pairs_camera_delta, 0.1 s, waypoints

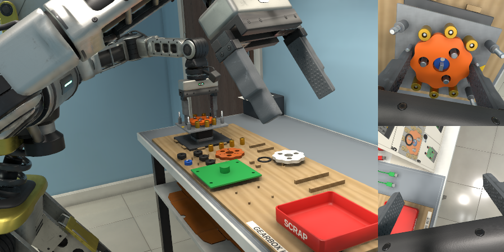R 115 -32 410, 47 87 -15, -68 25 -69, 110. L 36 -25 1176, 8 96 26, -93 17 -33, 78. Base. Camera 378, -8 -96 -27

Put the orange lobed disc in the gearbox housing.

R: rotation rx=+0.1 ry=-0.1 rz=+0.1 | L: position x=+0 y=+1 z=+0 rotation rx=+0.6 ry=-0.1 rz=+0.0 grip=-10 | base forward=+0 left=+0 turn_left=+0.0
